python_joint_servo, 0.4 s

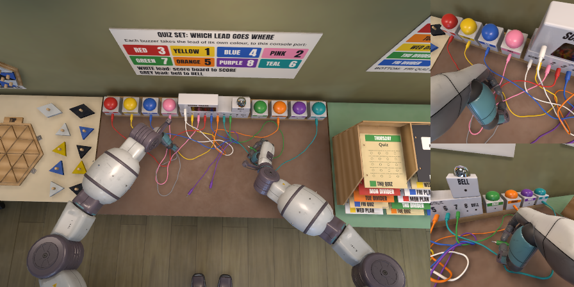R joints 94 42 -98 89 30 -55 120, 869 -184 37, 27 34 -90, 79 -61 1, 0, tips 24 42 134, 27 67 136, 9 54 81. L joints 98 35 -87 68 81 -73 86, 864 182 94, -26 -54 -80, -57 -58 58, 10, tips 24 -36 133, 26 -80 135, 9 -55 93. Torso joints 493. Base. Camera 627 -4 1236, 22 0 -98, 2 -100 1
right.servo_j([1.642, 0.727, -1.710, 1.557, 0.519, -0.951, 2.087])
right.gripper.move(0.000)
right.move_thumb(0.024, 0.042, 0.134)
right.move_index(0.027, 0.067, 0.136)
right.move_middle(0.009, 0.054, 0.081)
left.servo_j([1.707, 0.610, -1.515, 1.186, 1.417, -1.271, 1.496])
left.gripper.move(0.010)
left.move_thumb(0.024, -0.036, 0.133)
left.move_index(0.026, -0.080, 0.135)
left.move_middle(0.009, -0.055, 0.093)
torso.move(0.493)
base.move(0.000, 0.000, 0.000)

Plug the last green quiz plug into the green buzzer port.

right.servo_j([1.684, 0.778, -1.712, 1.623, 0.558, -0.974, 2.063])
right.move_thumb(0.025, 0.049, 0.131)
right.move_index(0.028, 0.060, 0.132)
right.move_middle(0.009, 0.056, 0.078)
left.servo_j([1.707, 0.609, -1.515, 1.184, 1.417, -1.271, 1.494])
left.gripper.move(0.011)
left.move_index(0.025, -0.080, 0.136)
